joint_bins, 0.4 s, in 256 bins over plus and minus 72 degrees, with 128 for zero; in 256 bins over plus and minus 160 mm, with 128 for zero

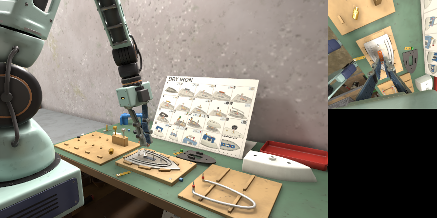R joints 15 18 29 130 -34 36 -44, 409 23 934, 10 -16 -98, 99 -8 11, 12. Torso joints 368. Base. Camera -108 -480 1204, 75 62 -23, 63 -78 -2

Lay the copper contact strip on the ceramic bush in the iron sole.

129 132 126 128 122 126 119 18 128 128 128 128
